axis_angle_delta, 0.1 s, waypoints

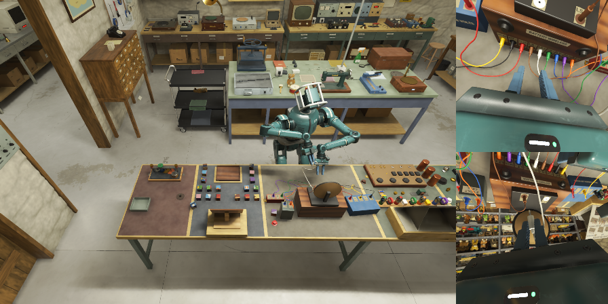R 506 -154 1143, 66 11 -74, -20 98 -4, 11. L 501 -41 976, 60 -18 -78, -23 -97 4, 31. Base. Camera 1552 -1057 2500, -69 16 -71, 25 97 -2

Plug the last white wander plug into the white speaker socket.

right position: 5.1 4.4 -3.2; rotation: -0.09 0.71 0.70 1.4; gripper: 0.0
left position: -3.1 6.5 5.4; rotation: -0.41 0.79 0.46 3.1
base: 0.0 0.0 0.0
